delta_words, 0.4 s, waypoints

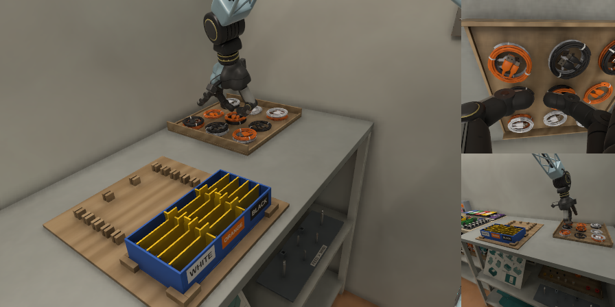R -4 391 970, 7 97 25, -77 -11 63, 13, tips 0 -19 158, 30 122 159, 0 17 160, -30 125 157. Base. Camera 1339, -3 49 87, 100 5 0

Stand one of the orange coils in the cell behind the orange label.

R right 21 down 24 away 78 tipaway 3 tipright 1 open 1t500500500i500503498m500500500r500500500
